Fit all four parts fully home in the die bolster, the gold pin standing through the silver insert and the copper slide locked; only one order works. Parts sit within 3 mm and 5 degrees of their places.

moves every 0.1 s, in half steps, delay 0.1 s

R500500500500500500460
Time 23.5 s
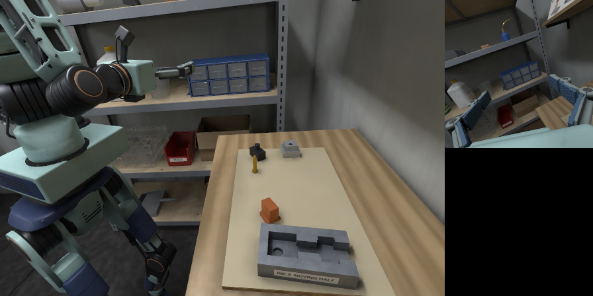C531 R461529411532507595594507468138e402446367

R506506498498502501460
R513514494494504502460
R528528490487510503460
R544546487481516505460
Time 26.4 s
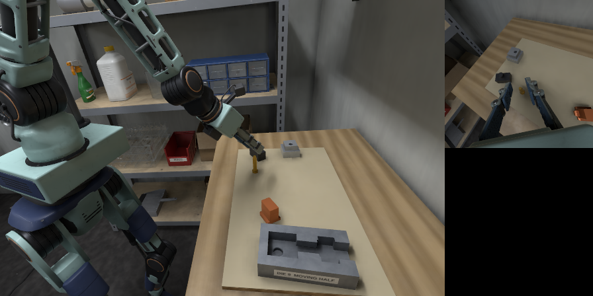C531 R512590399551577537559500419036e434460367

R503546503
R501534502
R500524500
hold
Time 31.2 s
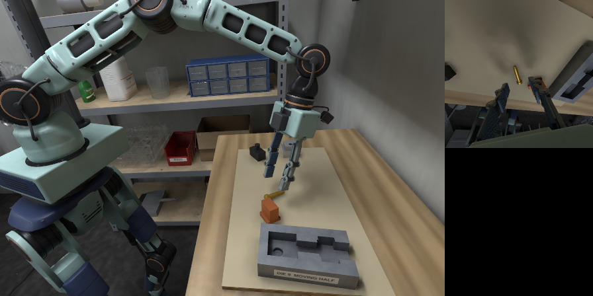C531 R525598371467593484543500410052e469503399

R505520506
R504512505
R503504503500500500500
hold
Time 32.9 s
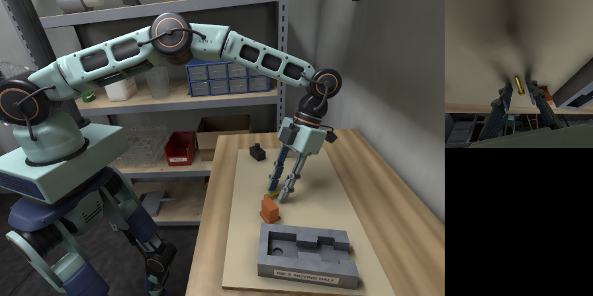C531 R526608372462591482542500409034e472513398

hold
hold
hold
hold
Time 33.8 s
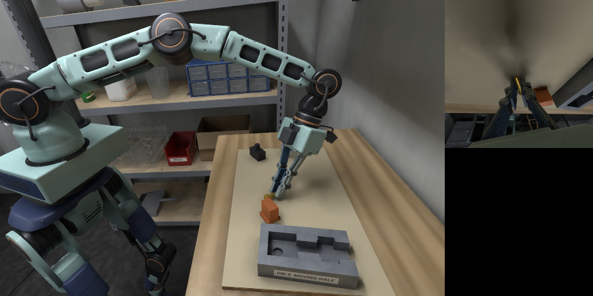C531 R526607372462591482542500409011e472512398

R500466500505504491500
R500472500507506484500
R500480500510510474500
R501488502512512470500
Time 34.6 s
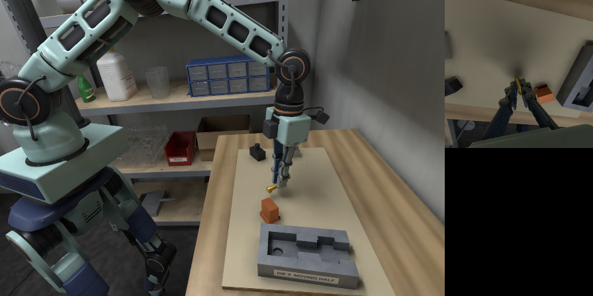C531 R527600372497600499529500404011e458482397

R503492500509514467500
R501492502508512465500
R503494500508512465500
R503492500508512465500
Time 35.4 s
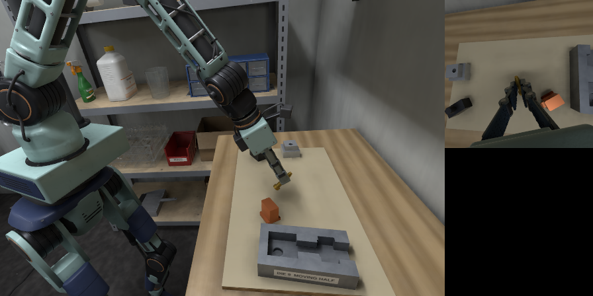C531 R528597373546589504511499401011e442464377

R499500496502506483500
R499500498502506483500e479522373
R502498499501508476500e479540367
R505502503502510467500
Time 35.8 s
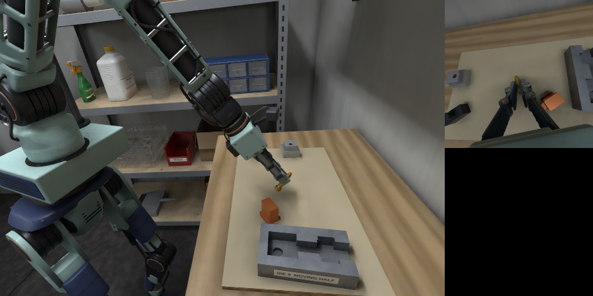C531 R527597372558582501505498400011e438468352

R510500502502512462500
R508500501502512462500
R505504503500512462500
R504506502498512463500e527586454
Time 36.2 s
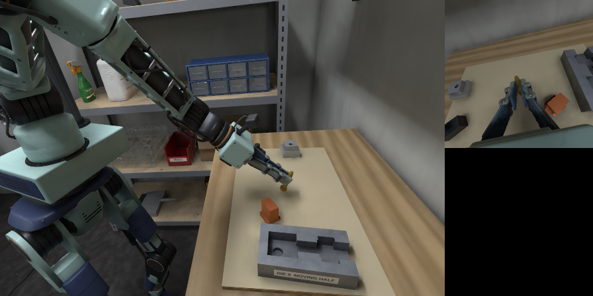C531 R529597373578562496495499400011e439486331

R504506502497512464500
R503506500497512464500e533598471
R500508500496510470500
R500512497497508477500
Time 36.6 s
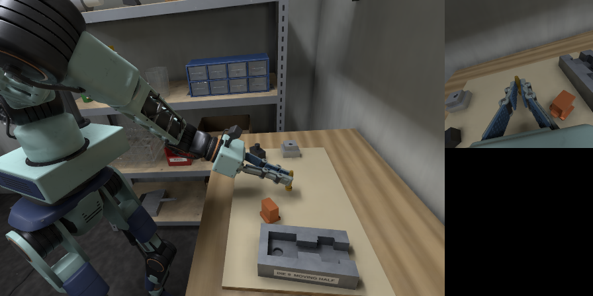C531 R529598373591540487486500401011e446505325

R503516500
R500522500
R500520500500500500500
R500516500
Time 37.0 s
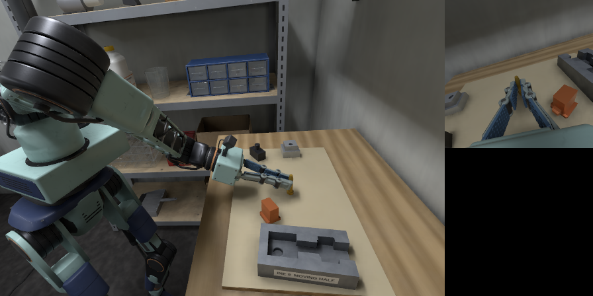C531 R530602373592535485484500401011e449512325

R500510500
R499506498
hold
hold
R499506498500500503527
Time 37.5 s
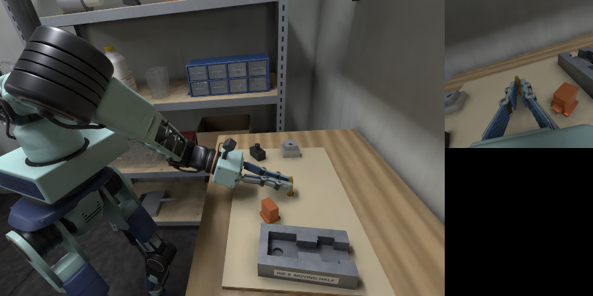C531 R530603373593535485484500401011e449514325

hold
hold
hold
hold
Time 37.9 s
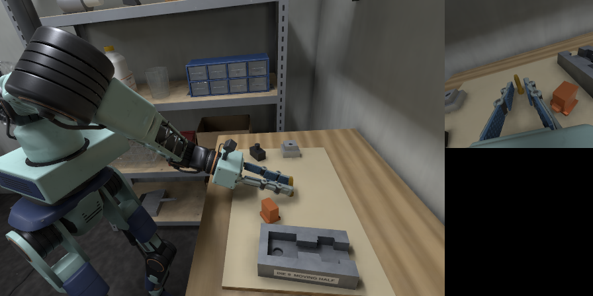C531 R529604373592536485484500401038e449514325

hold
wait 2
R501498502500500503500
R503496500501500507500
R503494500503500513500
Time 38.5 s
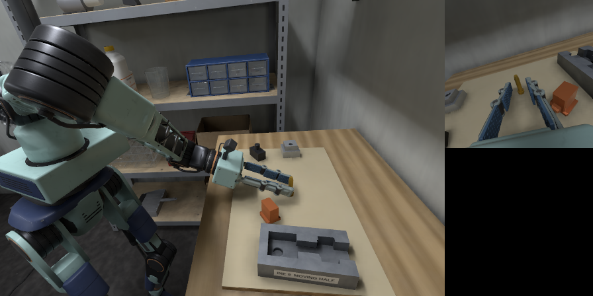C531 R530603373592537485484500401038e449512325

R503494497504500520500
R506490498504500527500
R507488499507500533500
R506486501506500536500
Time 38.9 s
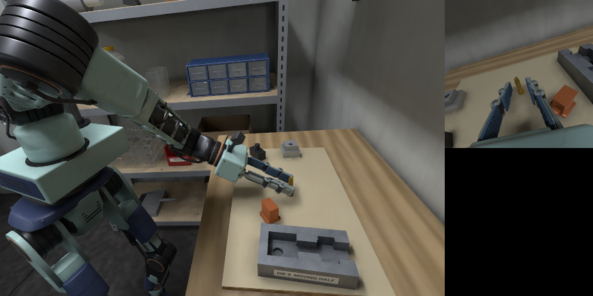C531 R531602373584552487484500401038e445498328

R506486501505500535500
R506486501506500529500
R504490499505500525500
R503494497503500516500
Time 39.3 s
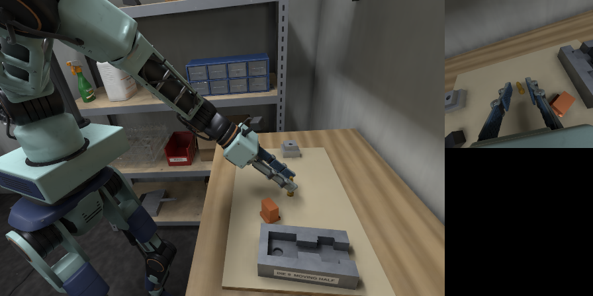C531 R532599372569571489485500401038e442484336

R501496502502500509500
R500498500501502504500
hold
hold
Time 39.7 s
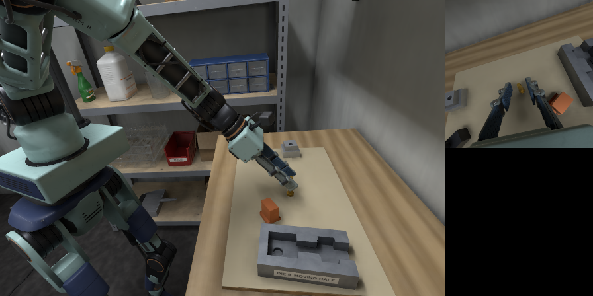C531 R532598373565576490484500401038e442481339

hold
R502504499500500503500
R502508499500500503462
hold
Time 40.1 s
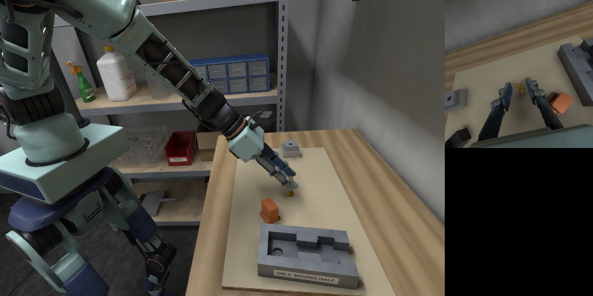C531 R532599372564576490484500401038e443481339

hold
hold
hold
hold
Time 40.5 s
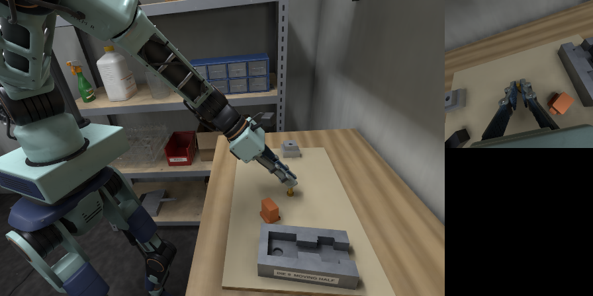C531 R532599372564576490484500401011e443481339

hold
hold
R500488497
R498474494500502500500
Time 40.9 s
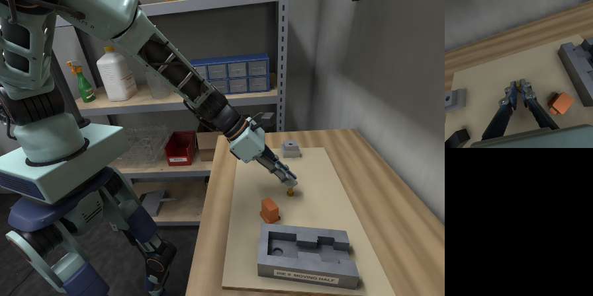C531 R532599372564576490484500401011e442481339

R490458482500512500500
R486448467500522500500
R482452453500530500500
R478462441500534500500
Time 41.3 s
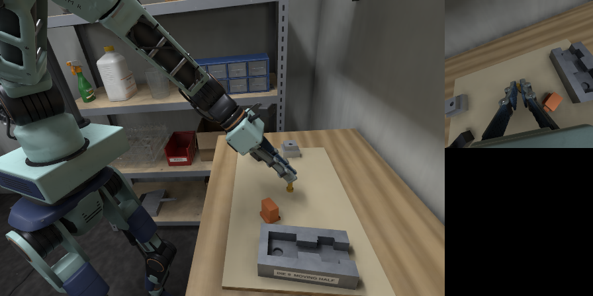C531 R530590367562576482473500404011e436472343

R474472433500536500500
R473480432498536501500
R473488429498536501500
R475494428500536500500e492498494
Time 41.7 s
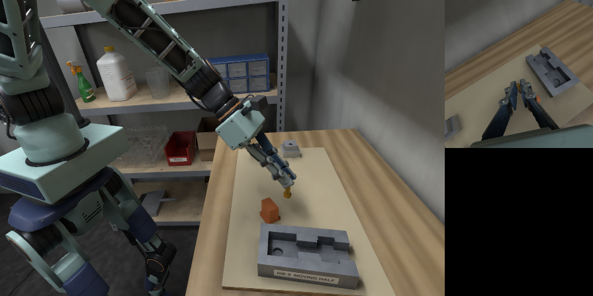C531 R525584352555577466449499414011e432467346

R472498428500536500500
R472502428500536500500
R474506433500534500500
R478510441500530500500
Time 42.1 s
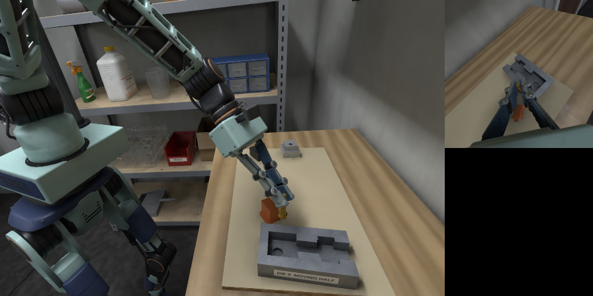C531 R519584337544577453428499431011e431468344

R483514457497520500500
R490514475
R496508488500502500500
R497502497
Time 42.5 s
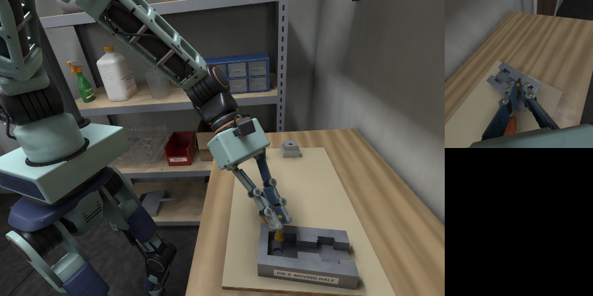C531 R516587329538576447420499440011e433470342

hold
hold
hold
hold
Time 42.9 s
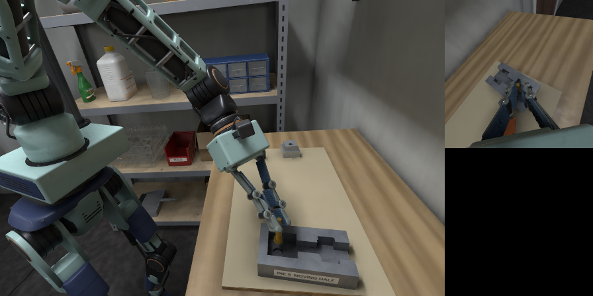C531 R515587328538577448420499441011e432470342

R500508500
R500518500498500501500
R500530500
R501536502
R501532502
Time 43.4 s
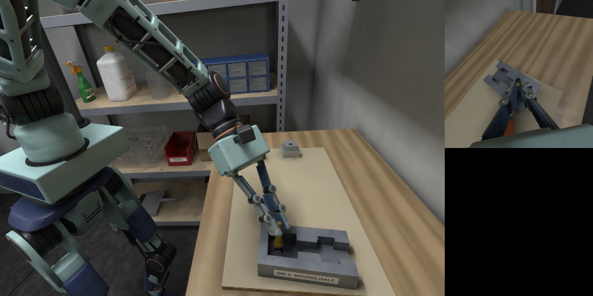C531 R515592329537576447420498441011e436473341

R498526501
R499518498
R500514500e505514488
R500508500e502510490
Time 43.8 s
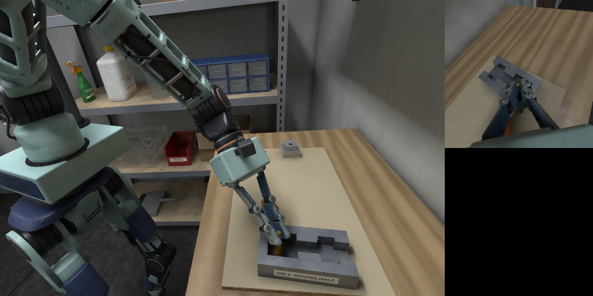C531 R515597329537576447420498440011e438477339

hold
hold
R500502500500500500517
hold
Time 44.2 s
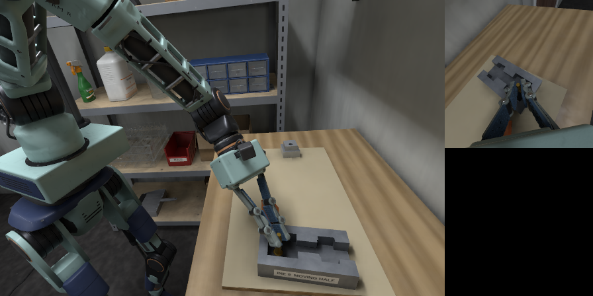C531 R515598329537576447420498441011e438477339

hold
hold
hold
hold
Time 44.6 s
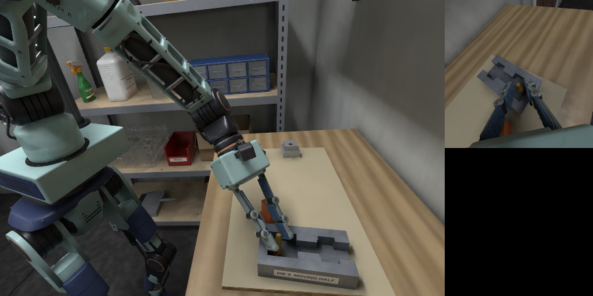C531 R515598329537576447420498441028e438477339

R500486500
R500470500
R498446504500496500500
R502430512500492500500
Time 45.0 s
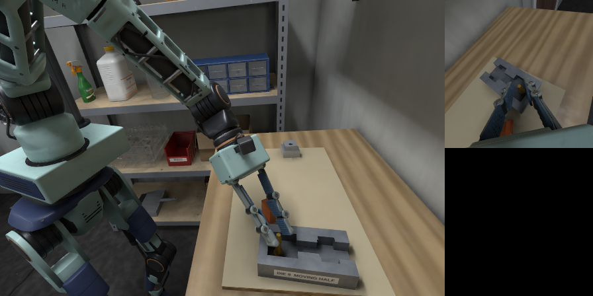C531 R515592329538576448420498440028e435473341

R509426536500484500500
R516440564500478500500
R523460585499476498500
R525478593499476498500e505490522
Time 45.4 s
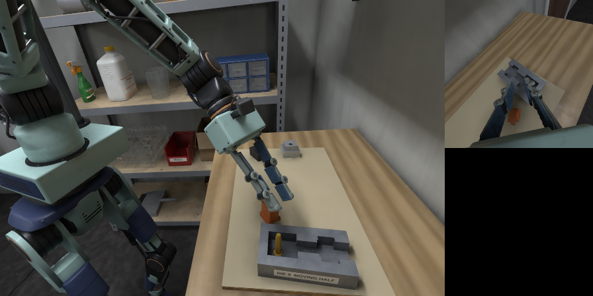C531 R518579341546576454430499429028e429464348

R526492598500476500500e515500516
R527500599500474500540e522506518
R528506598499474498540e527510517
R526510598499474498540e531514516
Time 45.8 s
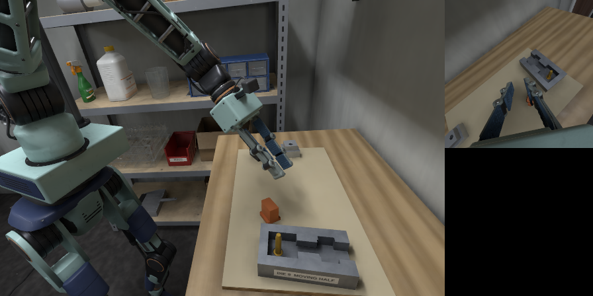C531 R524578363554575463445498417040e433465352

R526512598500476500540
R528514598502476499500
R527518597502474499500
R527520597502474499500
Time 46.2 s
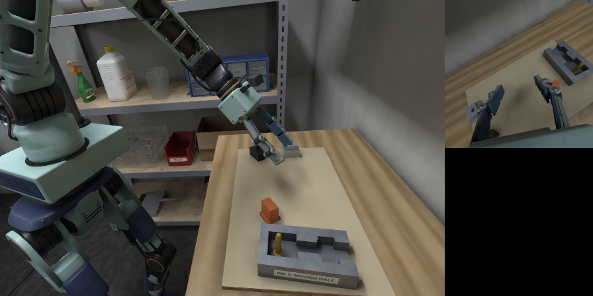C531 R530581384560575473461499408080e441469356

R527522597502474499500
R529524595500474500500e542536517
R528526594499474498500
R529526592500476497500
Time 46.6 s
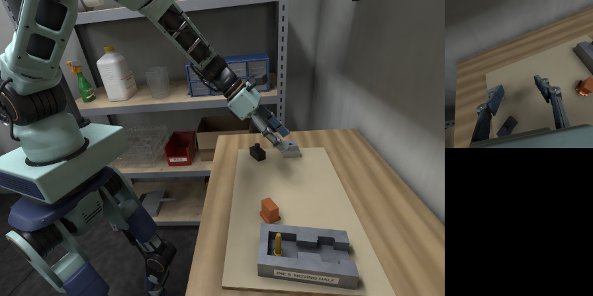C531 R536587405565575485480498402080e451476361

R528526585502476499500
R525528575502478499500
R521524550502486499500
R513516528
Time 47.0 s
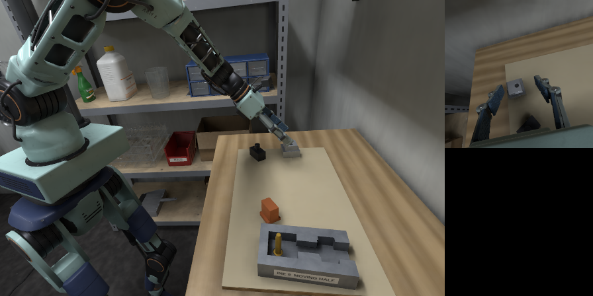C531 R541593421567574495494499400080e458484367

R506508511502498499500
hold
hold
hold
